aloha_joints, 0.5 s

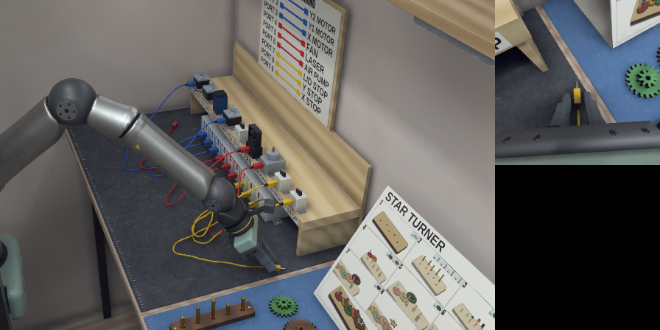R joints 104 42 -9 88 18 17 -14, -214 -664 24, -21 -53 -82, -93 36 0, 22. Torso joints 434. Camera -1267 -195 1025, 79 -30 -54, -33 -94 4
[1.821, 0.726, -0.165, 1.531, 0.310, 0.290, -0.240, 0.20, 0.434]

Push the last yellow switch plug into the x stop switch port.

[1.825, 0.735, -0.158, 1.532, 0.312, 0.277, -0.244, 0.20, 0.434]
